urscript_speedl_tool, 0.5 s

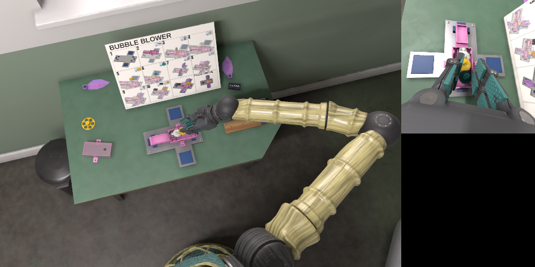R -56 1310 517, -64 76 1, 2 0 100, 26. Base. Camera 2141, 0 94 35, 100 0 0

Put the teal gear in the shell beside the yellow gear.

speedl(in_tool([-0.014, 0.000, 0.017, 0.00, 0.00, 0.00]), a=5)
rq_move(207)
set_base([0.000, 0.000, 0.000])
